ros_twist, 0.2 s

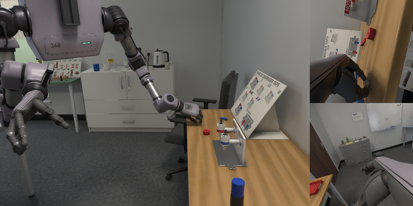R 455 -211 290, 68 29 -67, 38 -93 -2, 96, tips 15 -12 123, 26 105 124, 5 106 125, -16 106 122, -40 102 103. L 180 616 18, -14 65 -74, -89 -41 -19, 8, tips 15 -30 124, 22 -61 126, 5 -44 74, -11 -40 66, -27 -38 59. Base. Camera 1054 -288 525, -78 55 -30, 58 81 -5

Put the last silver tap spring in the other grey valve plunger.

right_twist: {linear: {x: 0.000, y: 0.000, z: 0.000}, angular: {x: 0.00, y: 0.00, z: 0.00}}
right_gripper: {position: 0.096}
right_thumb: {thumb_x: 0.000, thumb_y: 0.000, thumb_z: 0.000}
right_index: {index_x: 0.000, index_y: 0.000, index_z: 0.000}
right_middle: {middle_x: 0.000, middle_y: 0.000, middle_z: 0.000}
right_ring: {ring_x: 0.000, ring_y: 0.000, ring_z: 0.000}
right_little: {little_x: 0.000, little_y: 0.000, little_z: 0.000}
left_twist: {linear: {x: 0.001, y: 0.006, z: -0.001}, angular: {x: 0.00, y: 0.00, z: 0.00}}
left_gripper: {position: 0.003}
left_thumb: {thumb_x: 0.000, thumb_y: -0.013, thumb_z: 0.005}
left_index: {index_x: -0.001, index_y: 0.017, index_z: 0.000}
left_middle: {middle_x: 0.000, middle_y: 0.000, middle_z: 0.000}
left_ring: {ring_x: 0.000, ring_y: 0.000, ring_z: 0.000}
left_little: {little_x: 0.000, little_y: 0.000, little_z: 0.000}
cmd_vel: {linear: {x: 0.000, y: 0.000}, angular: {z: 0.00}}
